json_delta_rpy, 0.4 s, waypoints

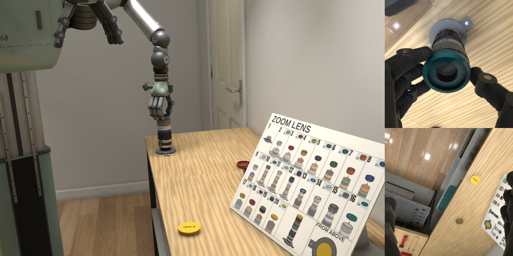R 515 45 1348, 0 0 -100, 0 100 0, 126, tips 0 -75 145, 23 74 147, 0 74 147, -23 74 147. L 84 553 1012, 0 0 -100, -28 96 0, 50, tips 0 32 145, 23 -28 146, 0 -36 147, -23 -29 146. Base. Camera 1449 -395 1363, -76 61 -24, 64 77 -5

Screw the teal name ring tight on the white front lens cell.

{"right": {"position": {"x": -0.2, "y": -0.3, "z": 0.0}}, "left": {"position": {"x": 1.0, "y": -0.6, "z": 0.1}, "rotation": {"roll": 0.1, "pitch": -0.2, "yaw": -48.2}, "grip": 0.28, "thumb": {"thumb_x": 0.0, "thumb_y": -15.1, "thumb_z": -3.3}, "index": {"index_x": 0.0, "index_y": 3.2, "index_z": -0.7}, "middle": {"middle_x": 0.0, "middle_y": 14.1, "middle_z": -2.3}, "ring": {"ring_x": 0.0, "ring_y": 4.7, "ring_z": -0.9}}, "base": {"forward": 0.1, "left": 0.0, "turn_left": 0.0}}
